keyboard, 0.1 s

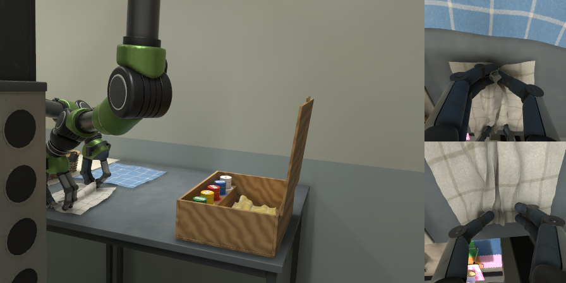R -425 383 1039, 1 100 0, 94 -1 -34, 35, tips 0 -10 145, 12 41 147, -12 43 147. L -366 384 1223, -1 100 0, 94 1 -34, 0, tips 0 7 141, 12 -5 144, -12 -5 145. Base. Camera 1200, 1 18 98, 100 -5 0

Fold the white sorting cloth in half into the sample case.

R> x19 index 0 4 2 middle 0 5 2
